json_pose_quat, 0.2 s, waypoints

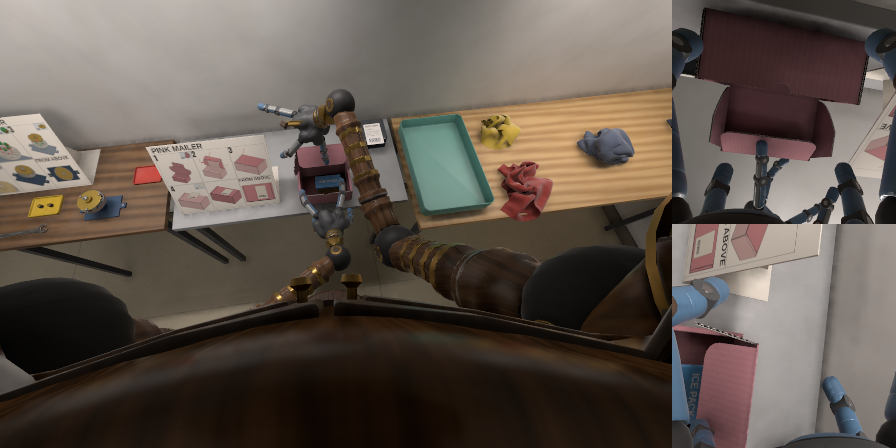R 742 110 266, 28 57 -77, 90 -44 0, 139, tips 0 -80 179, 146 0 158, 0 79 179, -148 1 155. L 545 2 120, 89 9 -44, -41 53 -74, 191, tips 0 105 179, 105 0 179, 0 -105 179, -105 0 179. Base. Camera 92 -3 1043, 37 -2 -93, -6 -100 0
{"right": {"position": [0.742, 0.110, 0.266], "rotation": [0.177, -0.800, -0.498, -0.286], "gripper": 0.139, "thumb": [0.000, -0.080, 0.179], "index": [0.146, 0.000, 0.158], "middle": [0.000, 0.079, 0.179], "ring": [-0.148, 0.001, 0.155]}, "left": {"position": [0.545, 0.002, 0.120], "rotation": [0.481, -0.429, 0.732, -0.222], "gripper": 0.191, "thumb": [0.000, 0.105, 0.179], "index": [0.105, 0.000, 0.179], "middle": [0.000, -0.105, 0.179], "ring": [-0.105, 0.000, 0.179]}, "base": [0.000, 0.000, 0.000]}

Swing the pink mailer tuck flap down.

{"right": {"position": [0.736, 0.110, 0.284], "rotation": [0.179, -0.797, -0.497, -0.293], "thumb": [0.000, -0.079, 0.179], "ring": [-0.147, 0.001, 0.156]}, "left": {"position": [0.542, 0.002, 0.124], "rotation": [0.529, -0.374, 0.730, -0.218], "gripper": 0.190, "thumb": [0.000, 0.105, 0.178]}}
